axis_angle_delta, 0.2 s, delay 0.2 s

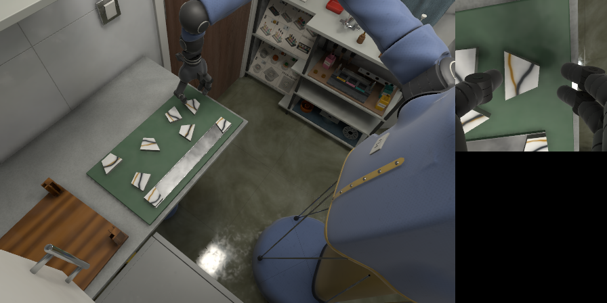R 782 -164 67, 0 -1 -100, -39 -92 1, 67, tips 0 -46 177, 15 44 178, -15 44 178. Base. Camera 388 507 985, 15 -47 -87, -90 -44 8

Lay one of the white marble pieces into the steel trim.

position: -0.2 1.4 -0.8; rotation: -0.46 0.89 0.00 0.5; gripper: 5.7; thumb: 0.0 0.8 -0.1; index: 0.0 -0.6 0.0; middle: 0.0 -0.6 0.0
base: 0.0 0.0 0.0
